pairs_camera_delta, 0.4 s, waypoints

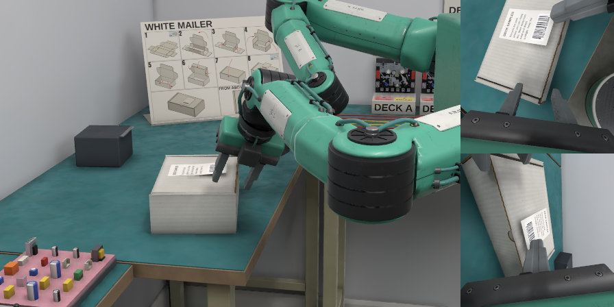R 8 -8 1511, -84 51 17, -54 -82 -22, 0. L 5 44 1389, -31 69 65, 95 24 19, 50. Base. Camera 524, -2 -96 -27

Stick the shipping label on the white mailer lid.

R: position x=-83 y=+2 z=+4 rotation rx=-0.3 ry=+3.7 rz=-12.3 grip=+1 | L: position x=+0 y=+13 z=+4 rotation rx=-0.1 ry=+0.0 rz=+0.0 | base forward=+0 left=+0 turn_left=+0.0
